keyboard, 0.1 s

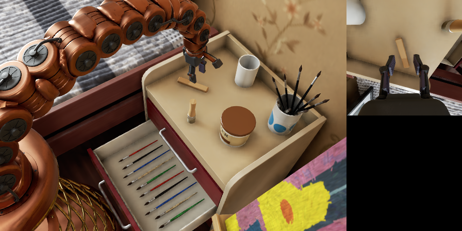R 102 935 824, 12 99 3, -61 10 -78, 46. Camera 1369, 1 83 56, 100 -1 0

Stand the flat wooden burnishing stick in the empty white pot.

> d8 f13 q3
